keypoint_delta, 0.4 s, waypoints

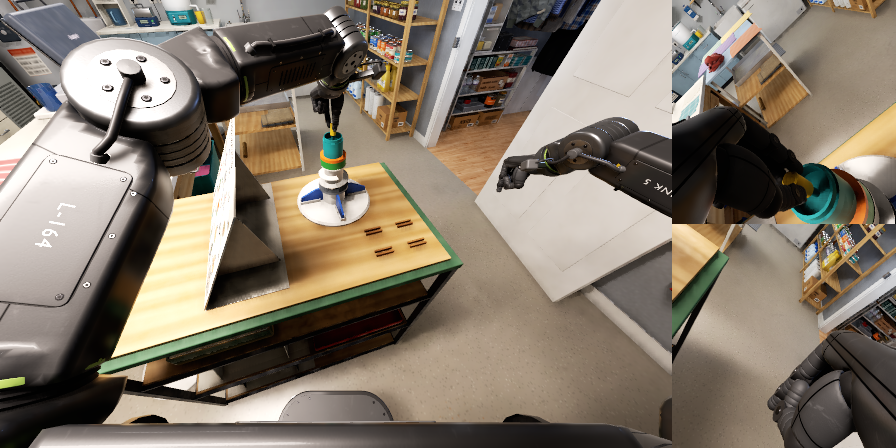R 417 369 441, 0 100 0, 0 0 100, 0, tips 18 37 67, 14 40 105, 5 37 62, -9 34 56, -19 32 50. L -7 254 552, 2 100 3, 29 2 -96, 7, tips 13 -28 105, 20 -48 107, 5 -48 106, -8 -36 49, -18 -34 44. Base. Head 0 49. Camera 522, 0 75 66, 100 0 0

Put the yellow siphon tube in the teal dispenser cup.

R500500500t500500500i500500500m500500501r500500500l500500500 L498503501501499509505500495t502490497i498508497m501502498r500500501l501500501 B500500500 E500500
